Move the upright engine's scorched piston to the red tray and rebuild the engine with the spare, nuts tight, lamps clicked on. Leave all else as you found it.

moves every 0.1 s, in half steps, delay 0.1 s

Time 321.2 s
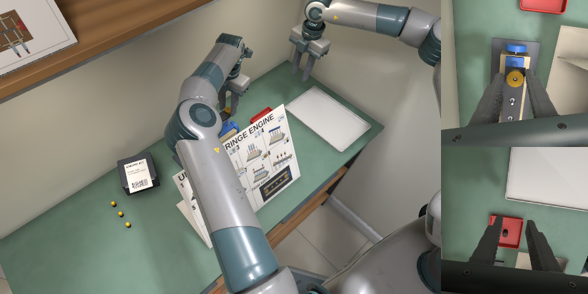C556 R570692457500600500565500424038e641619410 L504703425500600500582500443036e484622342

hold
hold
hold
L497498497500508500500
L497498497500546500500
L497498497501590501500
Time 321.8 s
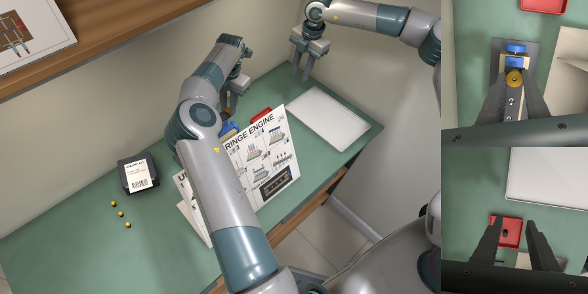C556 R570692457500600500565500424038e641619410 L504703424500600500582500443025e484623342

L499498496500622500500
L499498496500632500500
L499498496500634500500
L499498496501634499500
L499498496501636499500
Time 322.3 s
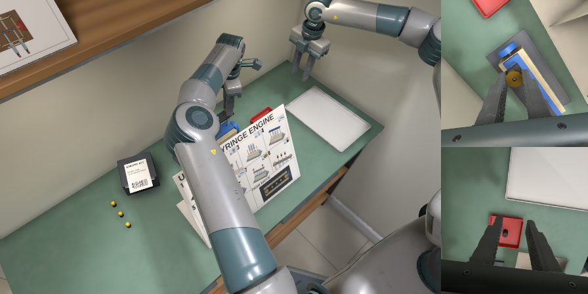C556 R570692457500600500565500424038e641619410 L504703425500600500503500400025e483626342

L499498496500636500500
L499498496500636500500
L499498496500636500500
L499498496500636500500
L499498496500636500500
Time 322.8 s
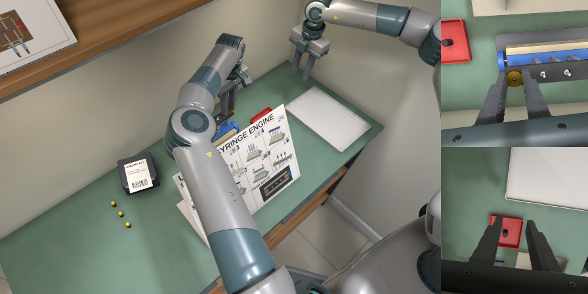C556 R570692457500600500565500424038e641619410 L504703425500600500422500438025e482628342

L497498494500634500500e506508503
L497498494500634500500
L497498494500636500500
L497498494500636500500
L497498494500636500500
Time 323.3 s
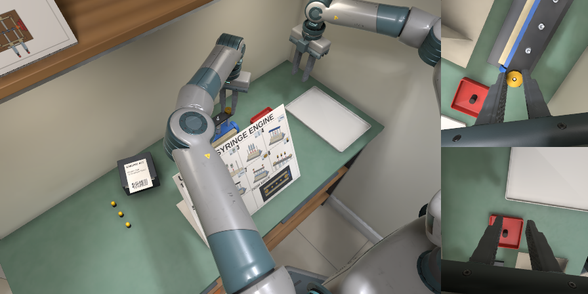C556 R570692457500600500565500424038e641619410 L504703425500600500410500544025e481630342

L497498494500634500500
L497498494500634500500
L496498496500636500500
L496498496500636500500
L496498496500636500500
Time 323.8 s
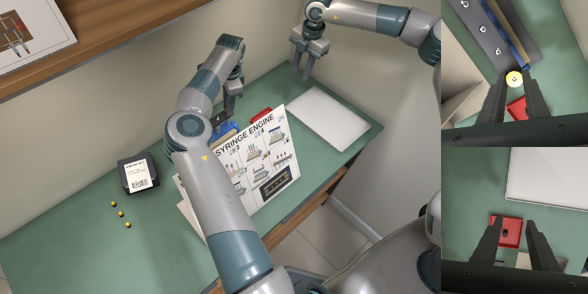C556 R570692457500600500565500424038e641619410 L505703425500600500492500600025e481632342

L496498496500634500500
L496498496499634501500
L496498496500634500500
L496498496500636500500
L496498496500636500500
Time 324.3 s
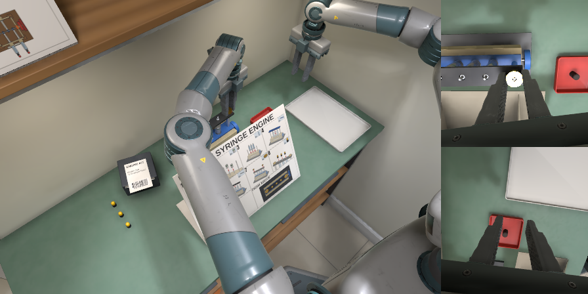C556 R570692457500600500565500424038e641619410 L504703424500600500574500567025e480634342

L497498497501628501500
L497498497501590501500
hold
hold
hold
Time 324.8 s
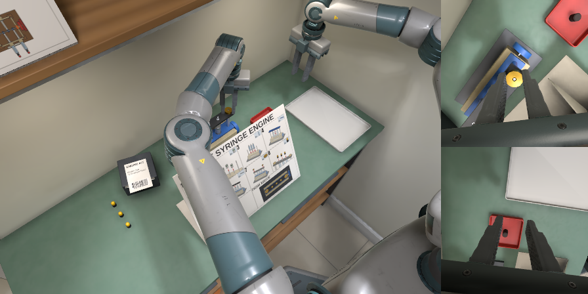C556 R570692457500600500565500424038e641619410 L504703424500600500600500492025e480635342

hold
L497496497500500500510
hold
hold
hold
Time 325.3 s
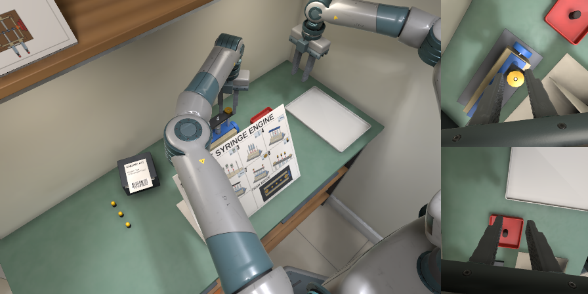C556 R569692457500600500565500424038e641619410 L504703424500600500600500492035e481635342

L501498496501492501500
L501498496501454501500
L499498496500410500500
L499498496500380500500
L500498497500368500500e511494503
